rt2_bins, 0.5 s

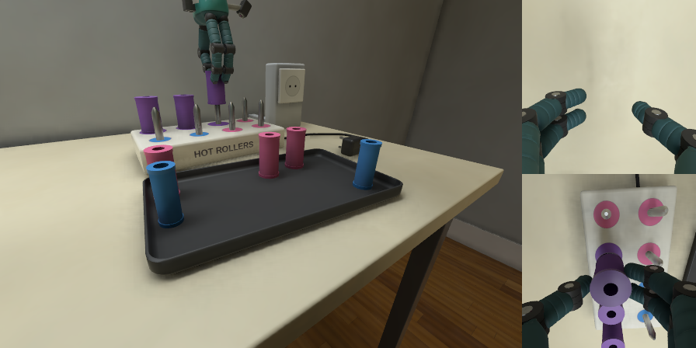R 635 -241 943, -1 -1 -100, -100 0 1, 30, tips 0 -24 145, 12 23 147, -12 24 147. L 454 269 950, 0 -2 -100, 100 0 0, 46, tips 0 32 146, 12 -31 147, -12 -31 147. Base. Head -33 24. Camera 173 -50 943, 77 -50 -41, -55 -84 0

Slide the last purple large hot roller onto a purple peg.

0 128 128 118 128 128 128 224 128 128 128 128 128 128 128 128 128 128 128 128 128 128 128 162 128 128 128 128 128 128 128 128 128 128 128 128 128 128
